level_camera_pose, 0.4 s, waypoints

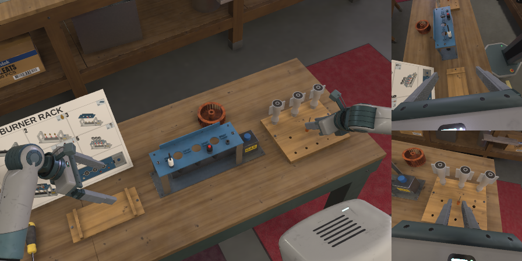R 342 1064 850, -29 77 57, 89 0 45, 31. L -326 965 582, 51 83 23, 41 0 -91, 120. Base. Camera 1162, -5 78 62, 100 6 0
R586766463471577557589500545031 L419741395551583523541500409120 B500500500

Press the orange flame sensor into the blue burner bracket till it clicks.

R588772464471577557589500545031
